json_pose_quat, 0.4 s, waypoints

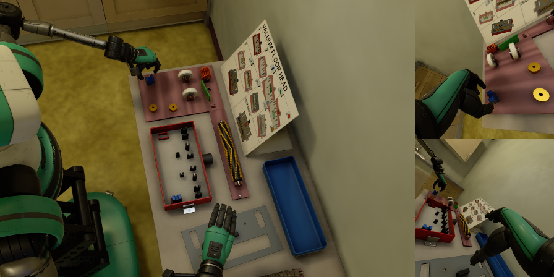R 481 -224 950, 32 56 -77, 36 67 64, 96, tips 15 -12 123, 21 106 124, 4 106 125, -13 107 122, -28 104 102. L 424 424 827, 1 -1 -100, -95 -30 0, 25, tips 15 -19 124, 15 -75 125, 6 -44 74, -10 -40 66, -21 -39 60. Base. Camera 295 -560 2171, 17 44 -88, 96 -27 5
{"right": {"position": [0.481, -0.224, 0.950], "rotation": [0.090, 0.232, 0.911, 0.330], "gripper": 0.096, "thumb": [0.015, -0.012, 0.123], "index": [0.021, 0.106, 0.124], "middle": [0.004, 0.106, 0.125], "ring": [-0.013, 0.107, 0.122], "little": [-0.028, 0.104, 0.102]}, "left": {"position": [0.424, 0.424, 0.827], "rotation": [0.001, 0.806, -0.592, 0.004], "gripper": 0.025, "thumb": [0.015, -0.019, 0.124], "index": [0.015, -0.075, 0.125], "middle": [0.006, -0.044, 0.074], "ring": [-0.010, -0.040, 0.066], "little": [-0.021, -0.039, 0.060]}, "base": [0.000, 0.000, 0.000]}

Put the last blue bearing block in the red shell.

{"left": {"position": [0.425, 0.423, 0.802], "rotation": [0.001, 0.806, -0.592, 0.006], "gripper": 0.026, "ring": [-0.010, -0.040, 0.065]}}
